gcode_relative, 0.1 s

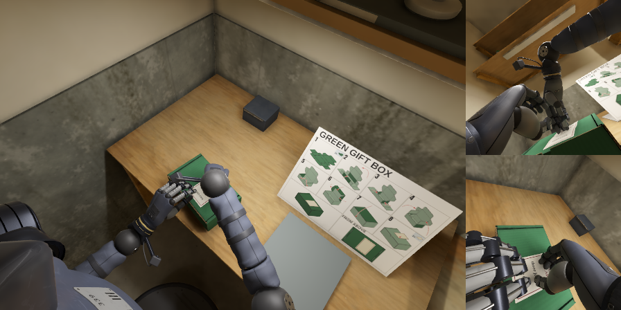R 477 147 946, -12 4 -99, 81 58 -7, 21, tips 15 29 125, 21 67 126, 4 63 125, -13 67 122, -28 67 109. L 406 157 985, 93 -15 -33, -34 0 -94, 18, tips 16 -33 122, 21 -67 125, 4 -66 125, -12 -67 122, -27 -69 109. Base. Camera 210 -144 1714, 45 34 -83, 64 -77 3

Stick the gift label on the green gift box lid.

T1 G91 G1 X0.0 Y0.0 Z0.0 A0.0 B0.0 C0.0 S34.2
T2 G91 G1 X-1.9 Y0.5 Z1.1 A0.0 B0.0 C0.0 S25.3
T2 M100 (thumb) -0.2 1.0 0.1
